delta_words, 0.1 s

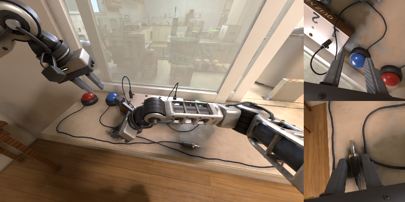R -141 354 231, -71 70 12, 17 0 99, 27. L -204 197 309, 24 92 31, -95 29 -14, 34. Base. Head -3 40. Camera 372, 0 64 77, 100 0 0

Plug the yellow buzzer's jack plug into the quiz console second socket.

R right 0 close 27 B500500500
